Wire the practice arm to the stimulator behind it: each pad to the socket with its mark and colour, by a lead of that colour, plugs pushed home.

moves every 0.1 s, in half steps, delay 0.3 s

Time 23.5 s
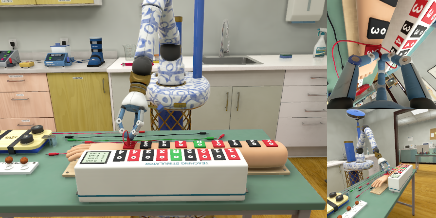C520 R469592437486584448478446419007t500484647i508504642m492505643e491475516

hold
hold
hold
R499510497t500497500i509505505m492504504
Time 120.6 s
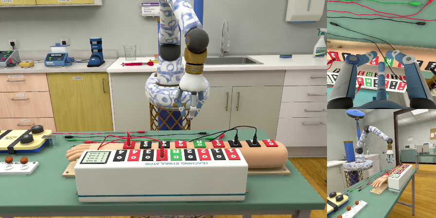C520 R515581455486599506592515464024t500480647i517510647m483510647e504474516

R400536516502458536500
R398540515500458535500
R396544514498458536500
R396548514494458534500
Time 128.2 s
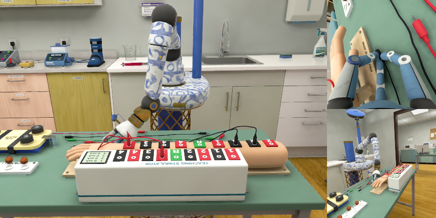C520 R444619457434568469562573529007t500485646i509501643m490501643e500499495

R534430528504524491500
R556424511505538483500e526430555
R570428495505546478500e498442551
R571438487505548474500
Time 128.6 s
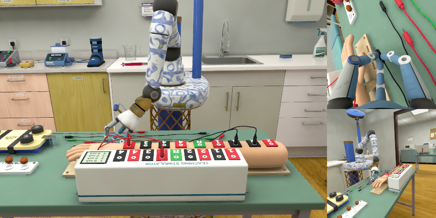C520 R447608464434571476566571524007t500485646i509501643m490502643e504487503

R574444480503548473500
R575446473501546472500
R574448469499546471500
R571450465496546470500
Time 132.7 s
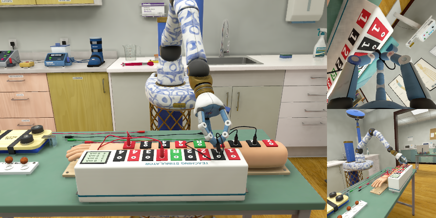C520 R536583407514565426513424436007t500485646i509501643m490502643e517483508

hold
hold
hold
R504500502
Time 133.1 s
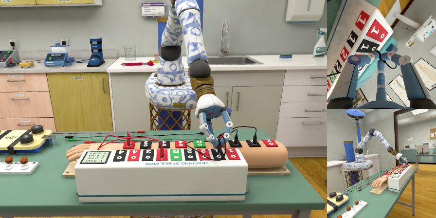C520 R537583407514565425512424436008t500485646i509502644m490505643e518483507

R504494502m511495494
R503490499
R501486498m511497494
hold
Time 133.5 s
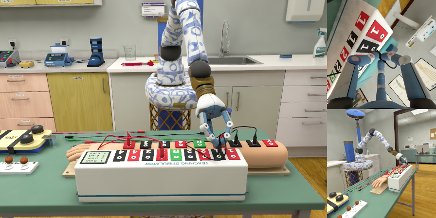C520 R538583407514565426513424436008t500485646i509502644m490503643e519483508

hold
hold
R495500507
R493500512
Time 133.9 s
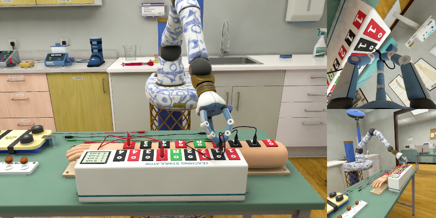C520 R538581407514565426513424436007t500485646i509502643m490503643e518482508

R493504506
R495508496
R495508491
R497508492
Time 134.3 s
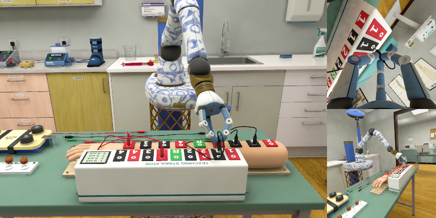C520 R537582408514565426513424436007t500485646i509502643m490503643e517482509

R505508498
R510510502
R507506503
hold
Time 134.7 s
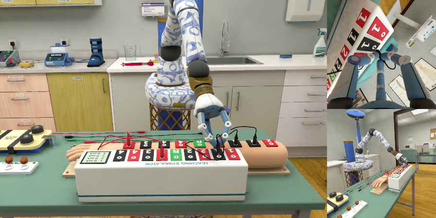C520 R537584407514565426513424436007t500485646i509502643m490503643e517483507

hold
R503506499513500501500
R503510497526500505500
R502510496538500508500
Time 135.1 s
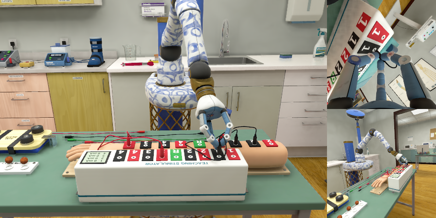C520 R538584407514565426513424436007t500485646i509502643m491503643e518484507

R502510496544500508500
R501514498541500507500
R500516500528500506500
R501514503516500503500i489497494
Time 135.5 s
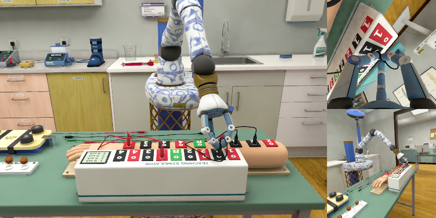C520 R538586407511582444516443419008t500485646i509503643m490505643e519486505

Rm511494494
Rm511493494
Rt500500501
Ri491496495m508494495
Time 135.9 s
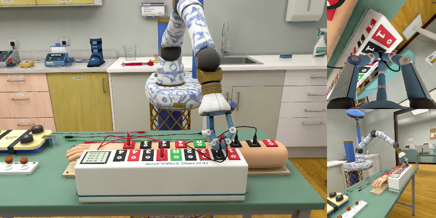C520 R538586407509589454517454413009t500485646i509504644m490507643e520489503

R502510501t500500499i497499499m503498499
R502506501t500500499i501500500m500500501
R501504498t500498499i501501500m499501500
R501502498t500497500i502501500m499501500
R501500498m498501500
R500496500i502501500
R499484502i501501500
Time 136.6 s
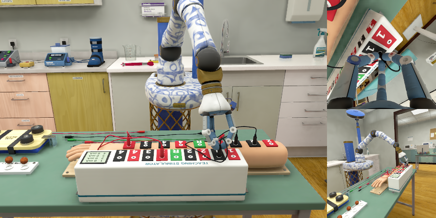C520 R538586407509589455517454413011t500484646i510505644m489507643e520489503

R499468506
R494448515502498501500t500499500i502502501m499501501
R486436527506492502500t500499501i504503502m498501502
R465442550519482506500i504503502m497501502
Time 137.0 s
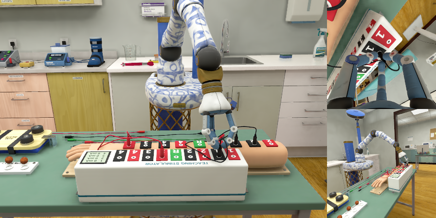C520 R538582408509589455517455413015t500482646i512506644m487508643e520487505

R447458573531470509500i504502502m497501502
R436476583536464511500t500499500
R434490583537464516500i502501501m498501501
R436502579538462518500
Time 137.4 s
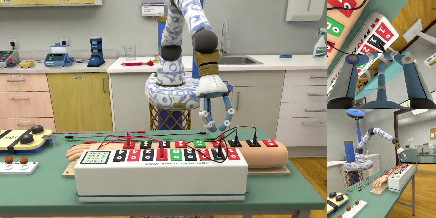C520 R533572416510593465526463411020t500481647i515509646m485509645e513479511

R437510575537462520500
R433516574535464524500
R435522570534464528500
R435532566533462529500
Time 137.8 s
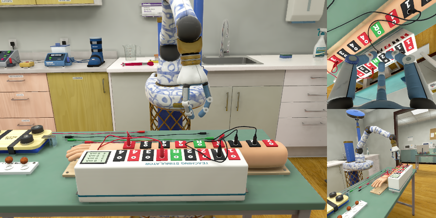C520 R517571436503600495556494418024t500480647i517510647m483510646e507476513

R435538559530462531500
R437546556527464533500
R437554551526464535500
R435562544524464536500
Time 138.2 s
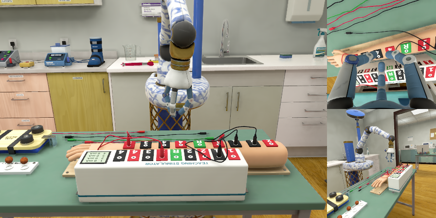C520 R504576449484598514573521435024t500480647i517510647m483510646e508477512

R434572537520464539500
R434582532518466540500
R435590529514466539500
R443588521509472530500
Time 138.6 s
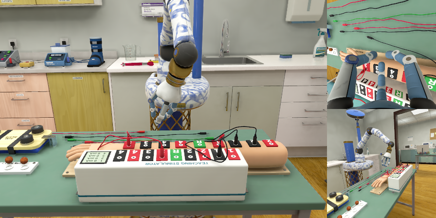C520 R489587460456587522577550461024t500480647i517510647m483510646e513483507

R452578514506482522500
R466564509503490512500
R477550508
R485534504
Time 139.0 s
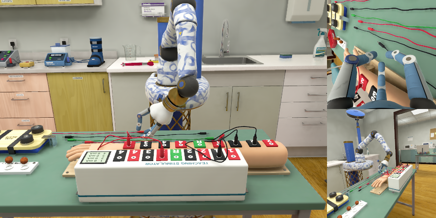C520 R476605465432571518568571482024t500480647i517510647m483510646e520496498

R490522502
R495512502
hold
hold
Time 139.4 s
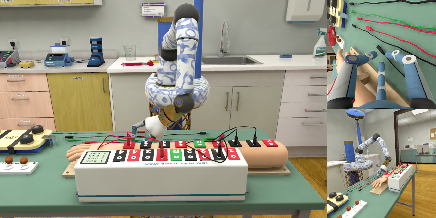C520 R471614466429568517566573485024t500480647i517510647m483510646e521502495

hold
R491500501
R480502502
R474504504
R476506505
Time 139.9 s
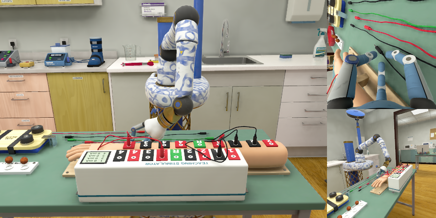C520 R470615466429568516566573485024t500480647i517510647m483510646e520502495

R486508503
R496512500
R500512500
R500510500
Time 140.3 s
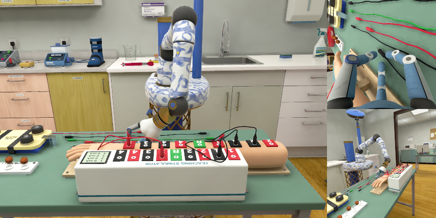C520 R465616467429568516566573485024t500480647i517510647m483510646e518503494

R500508500
R500508500
Ri500502500
hold
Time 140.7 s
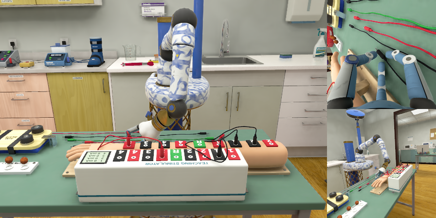C520 R465618466429568516566573485023t500480647i517509647m483509646e519505493

Ri500504501m499503502
Ri500505501m499504502
Rt500505500i493499501m507498501
Ri488496495m513495493
Rm512496493
Rm508497494
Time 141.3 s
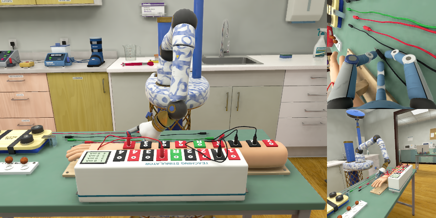C520 R465619466429568516566573485020t500481647i516507646m484507646e519505493

Ri495499498m506499497
Rm507499497
Rm508499496
Ri494499498m508499496
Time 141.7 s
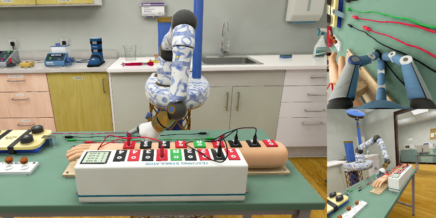C520 R465619466429568516566573485007t500485647i510504643m492503642e519505493

hold
Ri493498497
hold
hold
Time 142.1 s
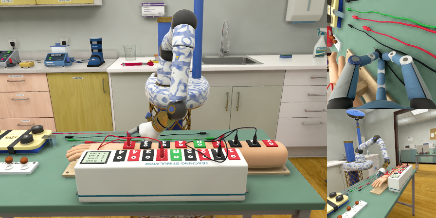C520 R465619466429568516566573485006t500485647i510504644m493503642e519505493

hold
hold
hold
hold
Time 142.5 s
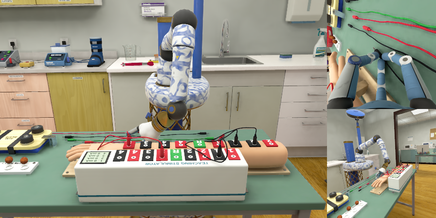C520 R465619466429568516566573485006t500485647i510504644m493503641e519505493

hold
R500484500
R500466500
R503446497499502497500
R511430494499508493500
R524412484495520482500
R537402475491534475500
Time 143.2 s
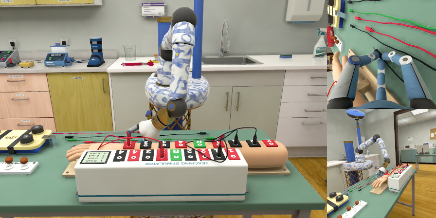C520 R465615466429568516567573485006t500485647i510504644m493503641e518500496

R542408468489540469500
R546418463486540468500
R547424461483540469500
R546430459480540470500
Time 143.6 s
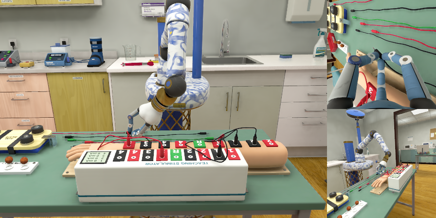C520 R472596463443579524572562468006t500485647i510504644m493503641e509486504

R545438456478540471500
R547442453475540472500
R545448450472538473500
R545452450470538474500
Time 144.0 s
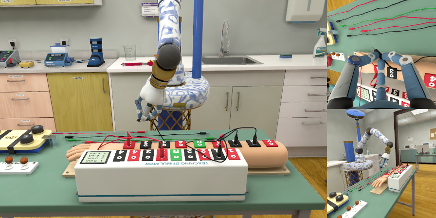C520 R483580455470592524570539440006t500485647i510504644m493503641e503480509

R544456447466538477500
R545462445466536479500
R543468445463534480500
R542474442460532481500
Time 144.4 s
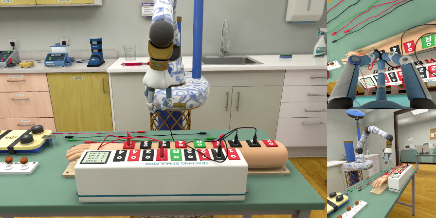C520 R494570444493599509555511417006t500485647i510504644m493503641e501476513

R542478442457530484500
R541486439454528485500
R539494439454526487500
R539500439452524490500
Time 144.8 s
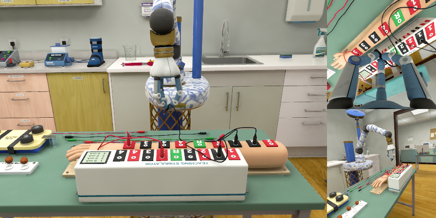C520 R503563431506598482533481408006t500485647i510504644m493503641e502472519

R537512440449520491500
R533524443449516493500
R526542450454512495500
R518554462465508496500
